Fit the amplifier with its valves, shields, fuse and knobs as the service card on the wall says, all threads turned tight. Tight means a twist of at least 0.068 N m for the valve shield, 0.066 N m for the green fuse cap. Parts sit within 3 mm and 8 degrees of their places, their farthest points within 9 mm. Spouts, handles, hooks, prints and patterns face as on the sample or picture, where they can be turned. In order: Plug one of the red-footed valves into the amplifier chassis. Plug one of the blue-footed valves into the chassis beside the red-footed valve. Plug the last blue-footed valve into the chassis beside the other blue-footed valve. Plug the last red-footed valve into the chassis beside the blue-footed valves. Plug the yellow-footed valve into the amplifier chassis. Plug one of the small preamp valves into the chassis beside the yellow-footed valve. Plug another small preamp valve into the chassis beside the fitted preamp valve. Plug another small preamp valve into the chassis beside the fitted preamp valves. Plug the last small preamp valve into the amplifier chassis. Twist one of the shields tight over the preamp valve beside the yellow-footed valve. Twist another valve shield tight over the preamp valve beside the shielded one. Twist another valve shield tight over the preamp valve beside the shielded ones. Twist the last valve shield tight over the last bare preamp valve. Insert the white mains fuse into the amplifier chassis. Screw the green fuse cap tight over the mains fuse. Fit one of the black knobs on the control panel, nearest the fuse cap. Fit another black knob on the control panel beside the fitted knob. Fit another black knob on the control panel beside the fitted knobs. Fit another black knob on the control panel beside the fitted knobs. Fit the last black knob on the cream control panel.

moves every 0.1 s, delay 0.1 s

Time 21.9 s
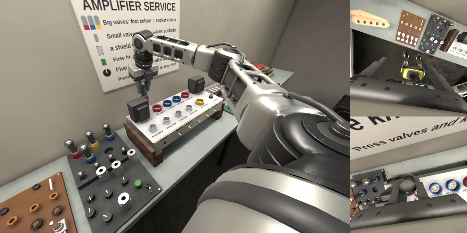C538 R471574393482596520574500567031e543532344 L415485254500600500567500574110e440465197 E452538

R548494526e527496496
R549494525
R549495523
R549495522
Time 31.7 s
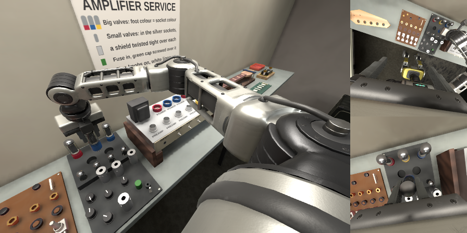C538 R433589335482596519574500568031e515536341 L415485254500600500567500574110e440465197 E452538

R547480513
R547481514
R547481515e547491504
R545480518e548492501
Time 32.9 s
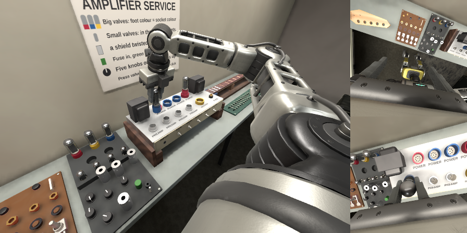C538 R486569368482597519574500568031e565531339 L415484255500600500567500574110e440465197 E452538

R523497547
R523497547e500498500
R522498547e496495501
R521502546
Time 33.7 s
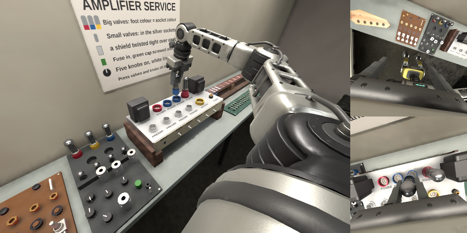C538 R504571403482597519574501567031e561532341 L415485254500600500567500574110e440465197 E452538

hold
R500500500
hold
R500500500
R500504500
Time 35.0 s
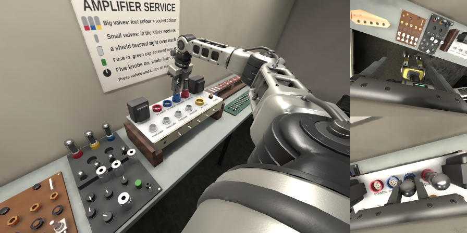C537 R504579405482596520574500567031e561534342 L415485254500600501567500574110e440465198 E452538

hold
hold
R499511501
R500504500
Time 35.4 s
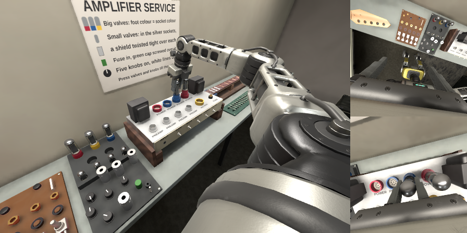C537 R504579405482596520574500567031e561534342 L415485254500600501567499574110e440465198 E452538

R500501500
R500498500500500500500
hold
hold
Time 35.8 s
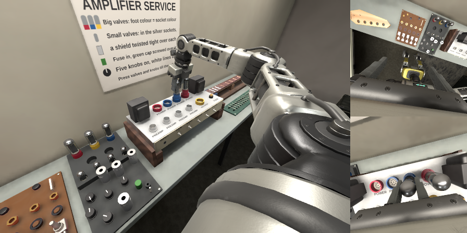C538 R504579404482596519574500567031e562534340 L415485254500600500567500574110e440465197 E452538

hold
R500498500500500500510
hold
hold
hold
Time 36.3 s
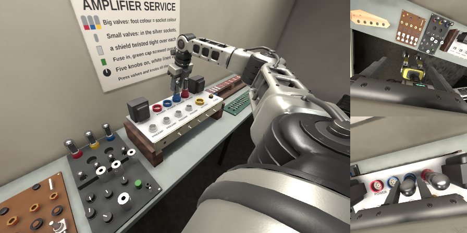C538 R504578405482596520574500567041e562534340 L415485255500600500567500574110e440465197 E452538

hold
hold
R502492498
R504482496
R506471494
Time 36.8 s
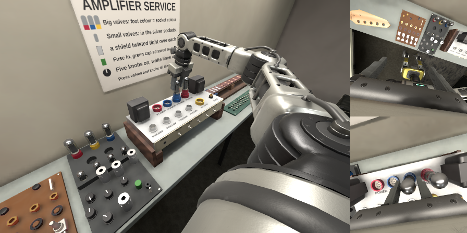C538 R505575404482596520574500567041e563533340 L415485254500600500567500574110e440465197 E452538

R506465492
R501469491
R493478490
R476491487e490493503
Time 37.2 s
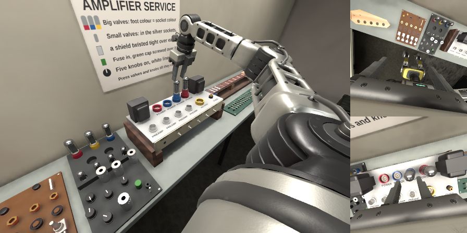C538 R505562400482596520574500567041e563530340 L415485254500600500567500574110e440465197 E452538

R461501483500500500506
R453508481
R451511481
R450512482
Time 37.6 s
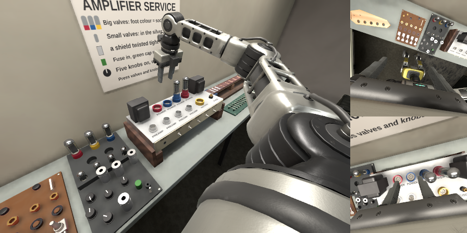C538 R486564392482596520574500567047e554529343 L415485254500600500567500574110e440465197 E452538

R450512482
R451513481
R451513480e465499502
R453514478e464499501
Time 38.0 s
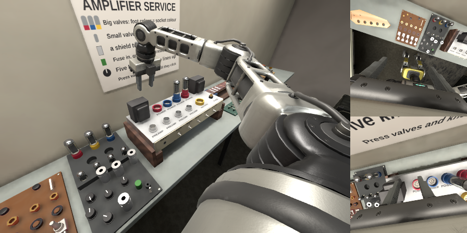C538 R462570383482596519574500567047e539530344 L415485254500600500567500574110e440465197 E452538

R455515476e466503499
R458519474e467505498
R460521472e469506496 Le500502501
R462522469
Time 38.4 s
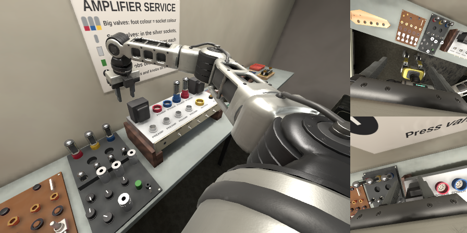C538 R446578373482596520574500567047e525532343 L415485254500600500567500574110e440465196 E452538

R465524467
R468526468
R473529471
R481525481
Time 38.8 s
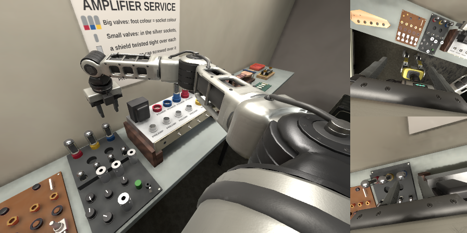C538 R432589359482596520574500567047e513537340 L415485254500600500567500574110e440465197 E452538

R490519491
R496510498
hold
R500500500
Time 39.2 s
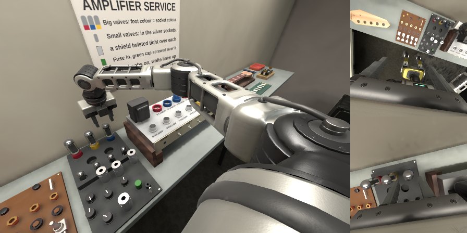C538 R429594357482596520574500567047e510539339 L415485254500600500567500574110e440465197 E452538

hold
R500502500
R499510502499500499500
R497518504e494505497
R496525505e493509496
R495528505e493511496 Le500500500
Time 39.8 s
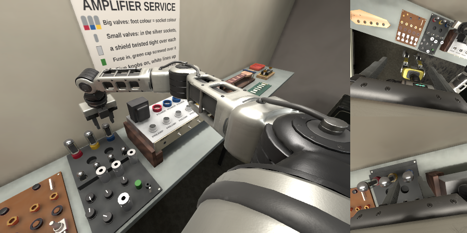C538 R428600358483597519574500567047e508542338 L415485254500600500567500574110e440465196 E452538

R496525504
R497518503
R498510502
R499505501
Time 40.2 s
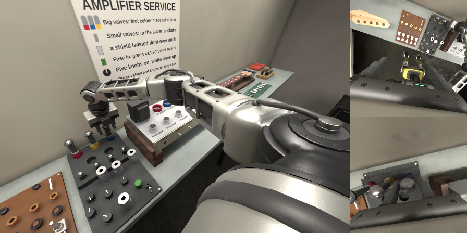C538 R426609359483597519574500567047e506546336 L415485254500600500567500574110e440465197 E452538

R499502501
hold
R500500500
R500500499500500500460
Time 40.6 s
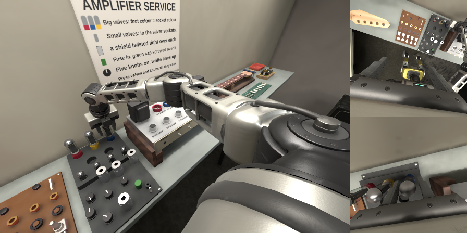C538 R426610360483597519574500567047e506546336 L415485255500600500567500574110e440465197 E452538

R500500500500500500460
R500500500500500500460
R500500500500500500490
R500500500500500500490
R500500500500500500490
